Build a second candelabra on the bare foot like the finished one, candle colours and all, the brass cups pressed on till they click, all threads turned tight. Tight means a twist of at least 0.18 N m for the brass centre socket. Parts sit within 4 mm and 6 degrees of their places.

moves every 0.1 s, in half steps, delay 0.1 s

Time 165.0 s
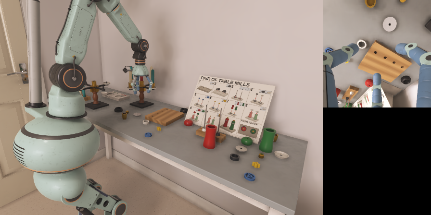C519 R473572530500600500558500581074t500455647i539522646m461522647e424453484

B505462501
B505462500
B506461500
B506460500
B506461500
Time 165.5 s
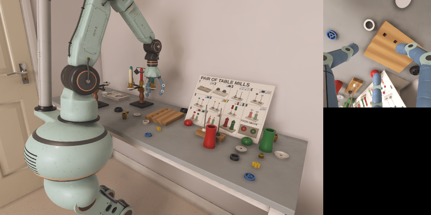C519 R491572519500600500558500581074t500455647i539522646m461522647e442453474

B505461500
B505462500
B505462500
B505463500
B505465500
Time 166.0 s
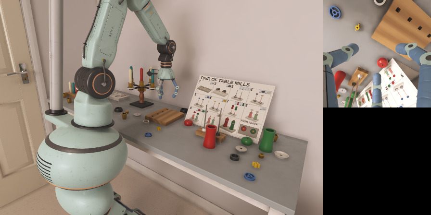C519 R509572508500600500558500581074t500455647i539522646m461522647e460453463

B505466500
B505468500
B504470501
B504472501
B504475500
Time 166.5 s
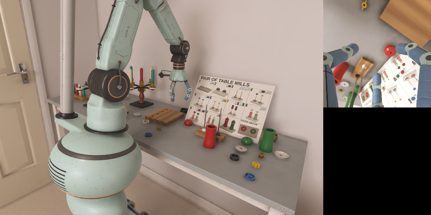C519 R524572499500600500558500582074t500455647i539522646m461522647e476453454

B503478500
B502481500
B502483500
B502486500
B502490500
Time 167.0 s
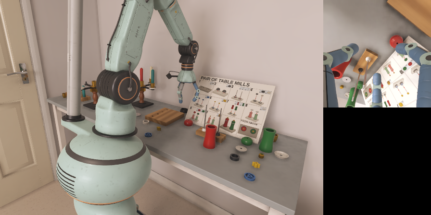C519 R533572493500600500558500581074t500455647i539522646m461522647e486453447

B501493500
hold
hold
hold
hold
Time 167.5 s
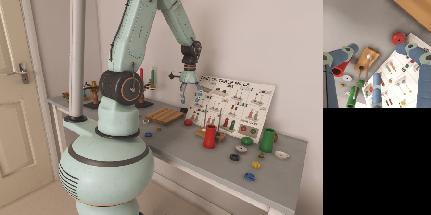C519 R535572492500600500558500581074t500455647i539522646m461522647e489453446

hold
hold
R513492494
R532480486500496500500
R558470473500488500500
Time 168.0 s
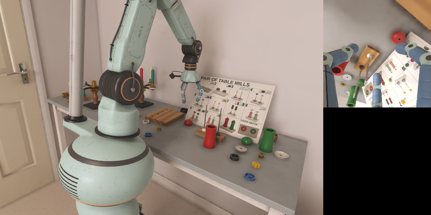C519 R537571491500600500558500582074t500455647i539522646m461522647e489453446

R581464464500480500500
R599462457500470500500
R607464452498462500500
R610470448498458500500
R610480444498456498500
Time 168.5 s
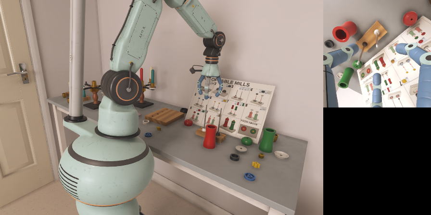C519 R562561480499600500534500594074t500455647i539522646m461522647e495454444

R611494442498458498500
R609504438498458498500
R610516434498456498500
R606524433500456498500
R604530433500458500500
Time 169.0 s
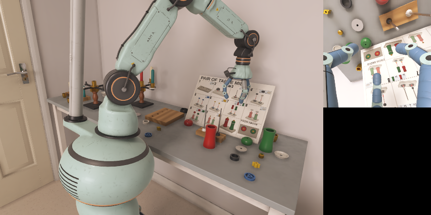C519 R591561464500600500495500600074t500455647i539522646m461522647e513462443

R602534431498458498500
R600538431498458498500
R600540433498458498500
R598550434500456498500
R591562439500458498500
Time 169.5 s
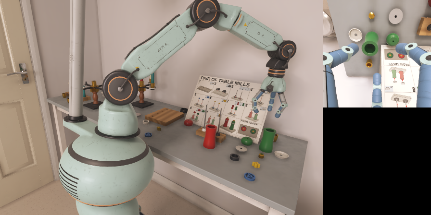C519 R618570445499600500456500590074t500455647i539522646m461522647e535479437

R578580448498468498500
R562596458498478498500
R538604475
R517602490500496498500
R506582499
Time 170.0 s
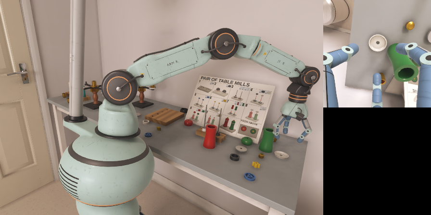C519 R635594433499600500438499578074t500455647i539522646m461522647e551503430

R502554502
R500526502
R498508502
hold
R500500502
